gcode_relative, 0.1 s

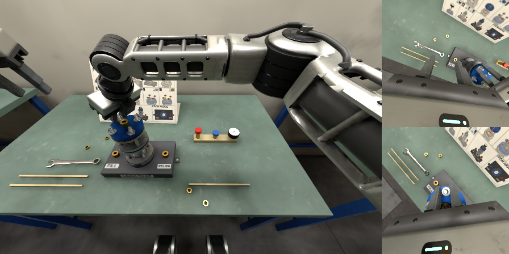R 421 225 1021, 25 43 -86, 86 -51 0, 21. L 405 392 1122, 27 5 -96, 20 -98 0, 49. Base. Head 0 46. Camera 120 0 1281, 70 0 -72, 0 -100 0

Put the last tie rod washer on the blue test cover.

T1 G91 G1 X0.0 Y0.0 Z0.0 A0.0 B0.0 C0.0 S35.8
